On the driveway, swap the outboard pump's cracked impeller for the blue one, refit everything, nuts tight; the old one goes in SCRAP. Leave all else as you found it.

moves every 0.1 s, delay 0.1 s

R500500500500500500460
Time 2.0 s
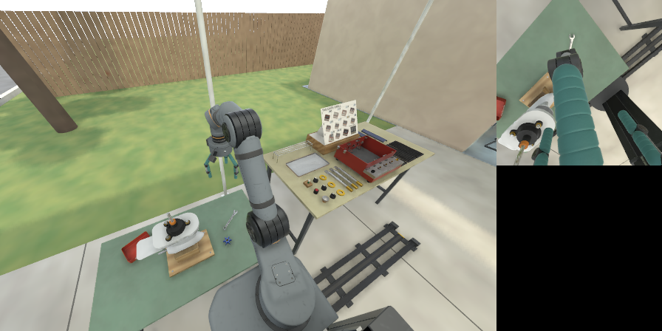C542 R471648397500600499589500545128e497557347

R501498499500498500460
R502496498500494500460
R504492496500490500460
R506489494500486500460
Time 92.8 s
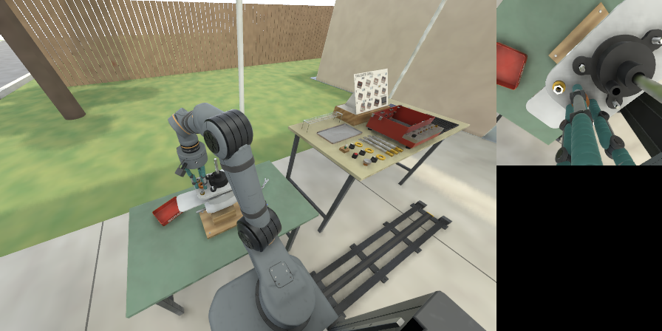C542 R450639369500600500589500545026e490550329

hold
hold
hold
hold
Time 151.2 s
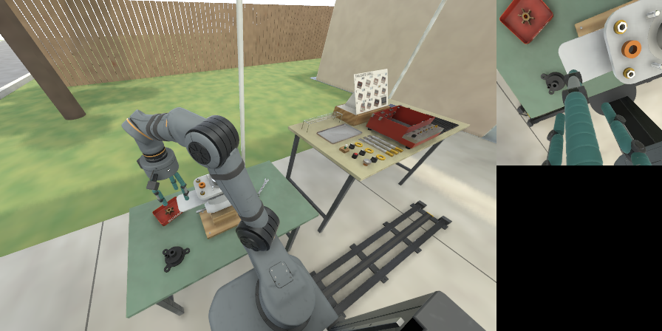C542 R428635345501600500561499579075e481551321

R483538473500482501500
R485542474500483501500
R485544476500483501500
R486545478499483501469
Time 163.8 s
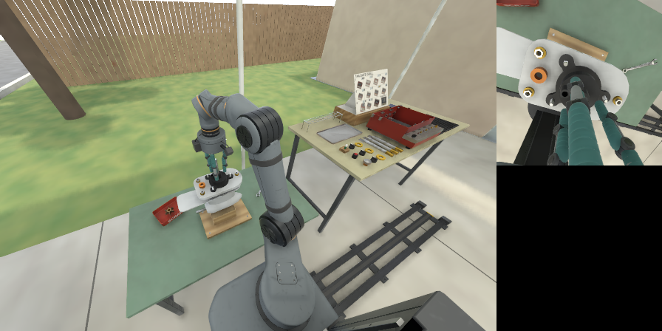C542 R468626378499600500507500600052e507550333

R494496488500518499500
R492499485500518499500
R491500484500517500500
R492500486500517500500
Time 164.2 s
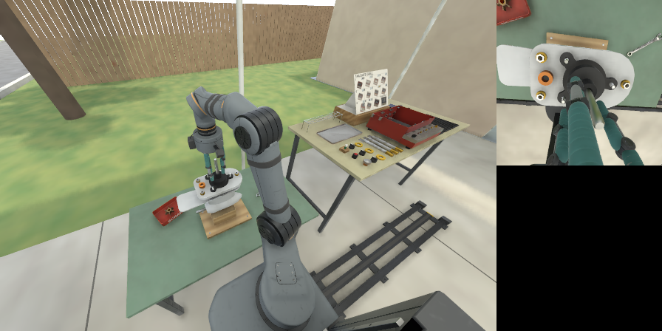C542 R465625373500600500531500595052e506549330

R491500487500518500500
R488501490499517501500
R487502493499517501500
R486503498500517500500
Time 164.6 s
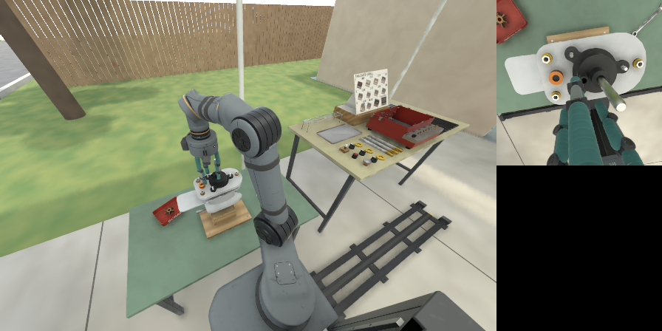C542 R460625367500600500558500582052e504548328

R485503501500518500500
R484502503500518500500
R485503505500517500500
R487506505500517500500
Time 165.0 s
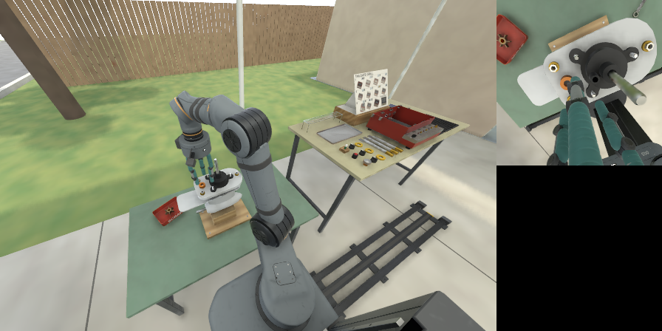C542 R454626368500600500576500565052e497550330

R489508504500517501486
R494509503500513501500
R498508501500509500500
R500504500500505500500
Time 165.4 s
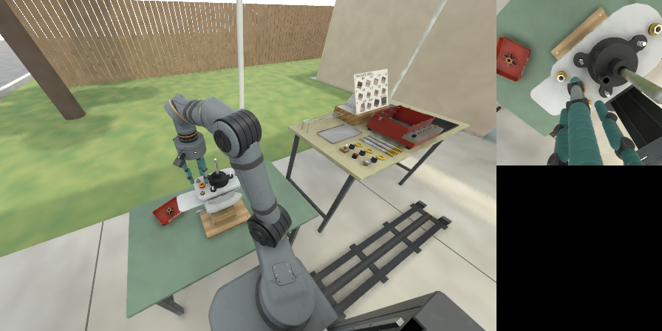C542 R450630370500600499588500547045e494551331

R500501500
hold
hold
hold
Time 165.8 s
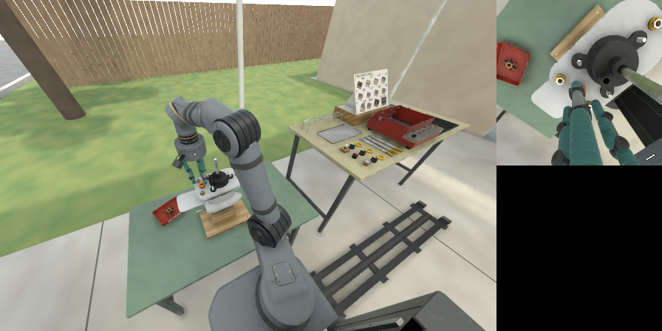C542 R450630370500600500590500544038e495551331

hold
R500505500
R500510499
R500515500
R500517500e502503504
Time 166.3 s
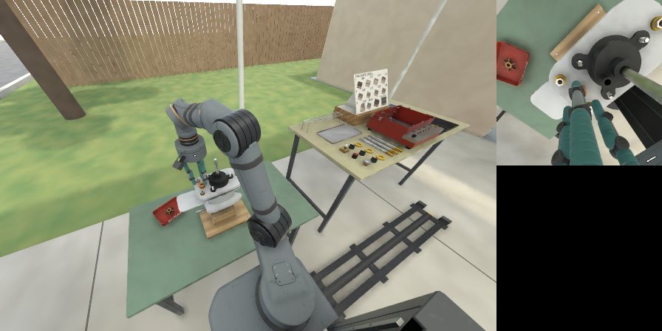C542 R450633369500600499590500545038e494551332

R500516500
R500511501
R499505500
hold
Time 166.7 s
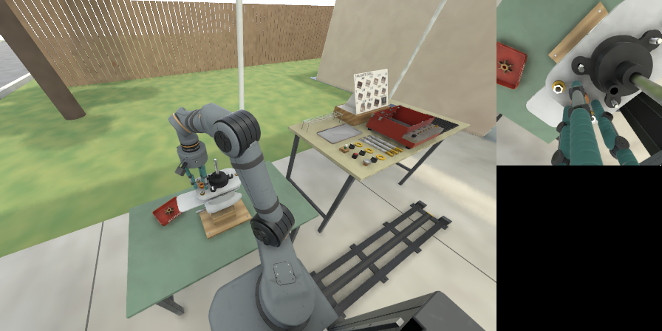C542 R450639369500600499590500544038e494552333

hold
hold
R500500500501500500462
hold
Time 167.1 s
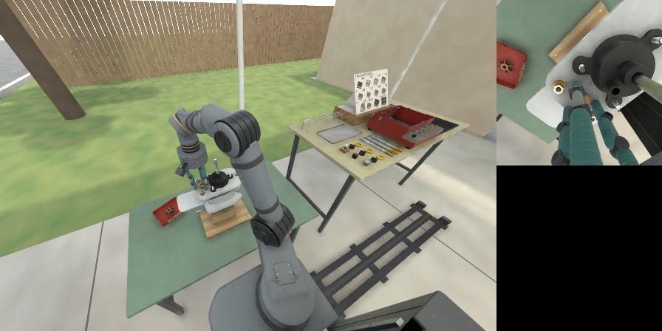C542 R450639369500600500590500544037e495552333

hold
hold
hold
hold
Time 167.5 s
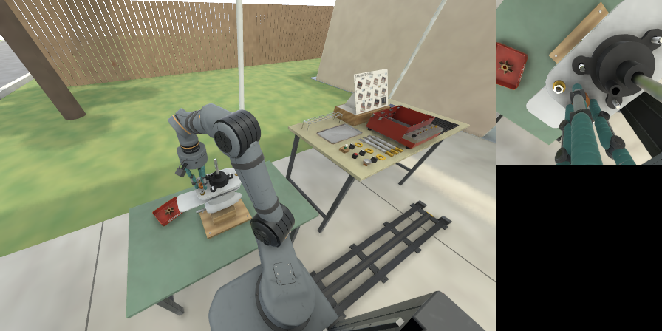C542 R450639369500600500590500544028e495552333

hold
hold
hold
hold
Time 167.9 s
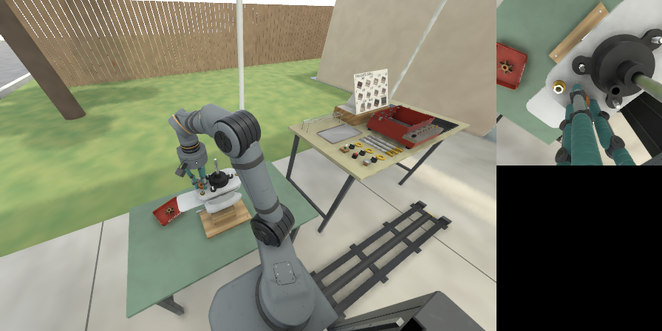C542 R450639369500600500590500544027e495552333

hold
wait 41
R500494500
R500486500
R500472500
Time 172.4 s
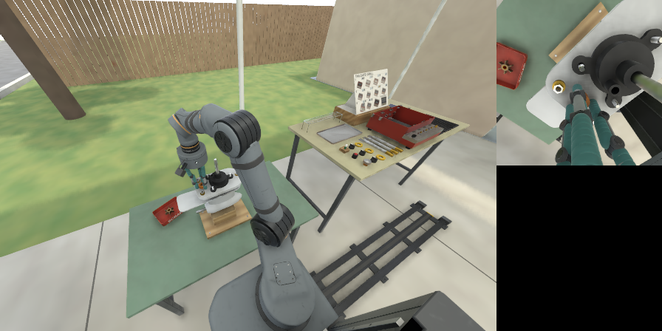C542 R450636369500600500590500544027e495552332

R501461500
R501453500
R502449501
R507448503
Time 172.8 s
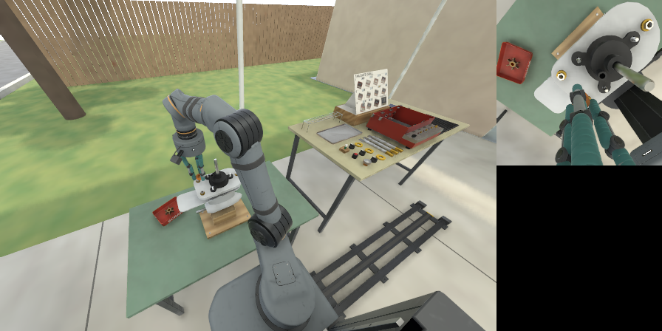C542 R450616370499600501590500545027e495550330

R515452507
R528466513
R538483518
R535501518
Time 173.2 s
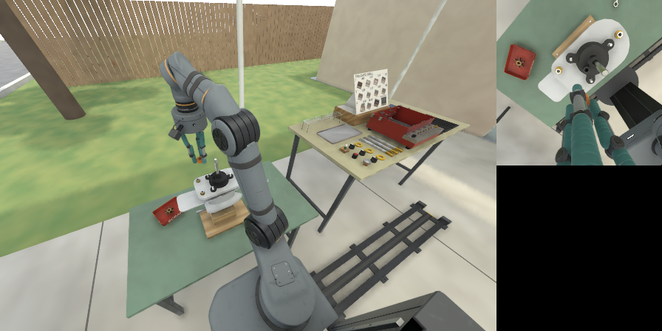C542 R459601374499600501590500545027e497550333

R525512513
R511514506
R503512501
R500509500
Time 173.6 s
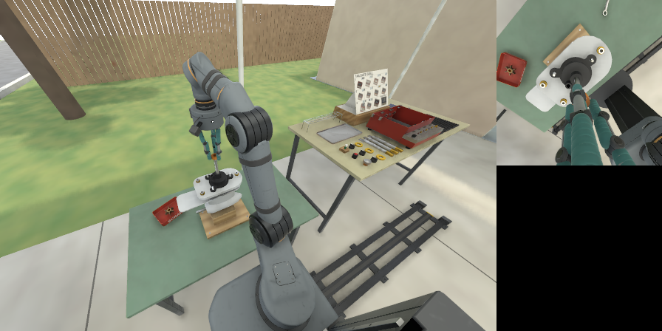C542 R468606378500600500590500544027e502550333

R500507500
hold
R501502500
hold
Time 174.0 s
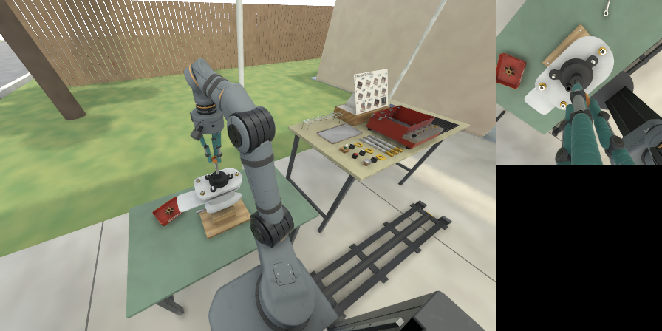C542 R468608378500600501589500545027e503549333

hold
R501506500
R501512500
R501520500
R501526500
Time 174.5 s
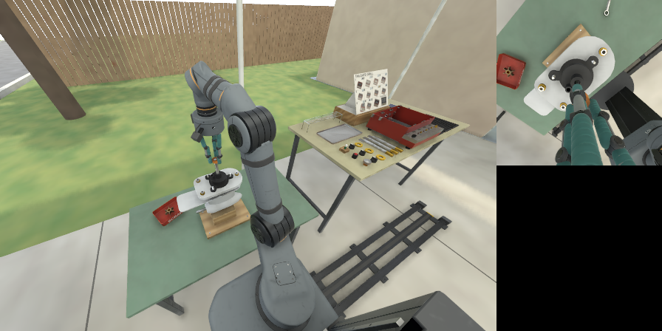C542 R468612378500600501590500545027e504549332

R501529500
R500529500
R500523500
R501516500
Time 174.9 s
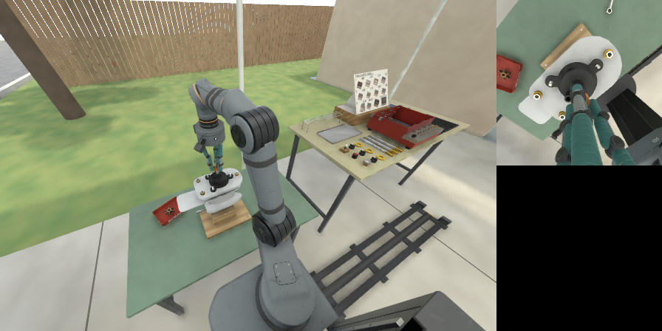C542 R468623378500600500590500544027e505549332

R501512500
R501510500
hold
hold
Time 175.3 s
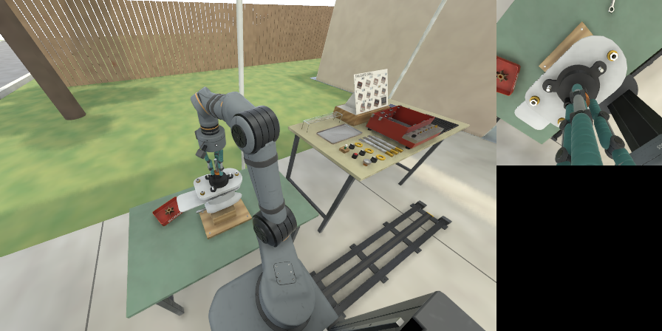C542 R468626378500600501590500544027e505549332

R500503500
R500501500499499500523
hold
R500501500500500500500
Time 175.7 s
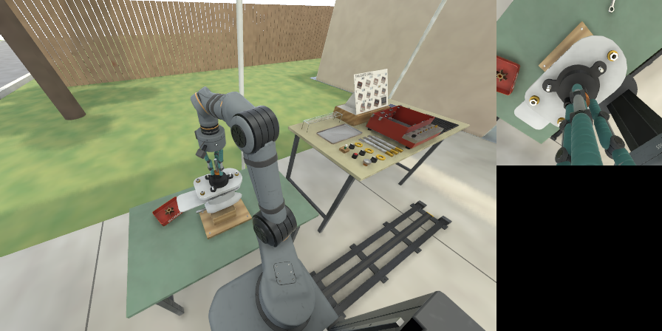C542 R468626378500600500589500545031e505549332

hold
hold
hold
hold
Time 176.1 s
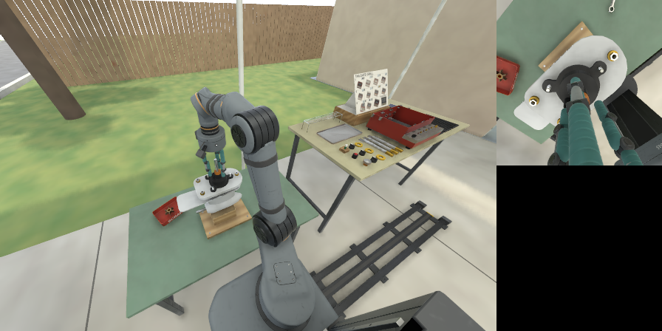C542 R468626378500600500589500545050e505549332

hold
R494499497
R487499493
R476499487
R470499483500499500500
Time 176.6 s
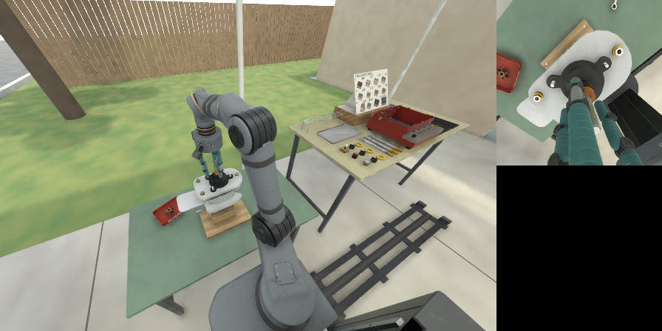C542 R462626375500600500589500545050e501549331

R475501482500494500500
R485504482500489500478
R493506483500485500500
R495507484500483500500
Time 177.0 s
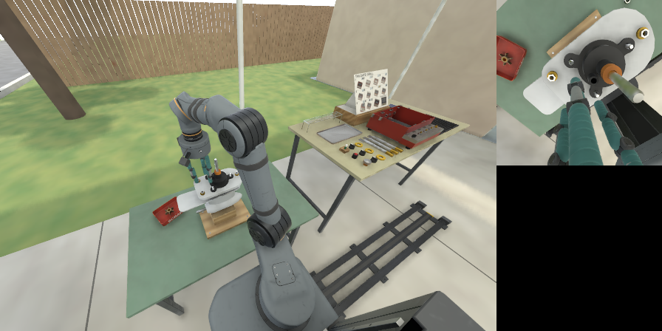C542 R454627367500600500582500558045e498549328

R496508484500482500500
R497508484500482501500
R498506486499486501500
R499504490499490500500
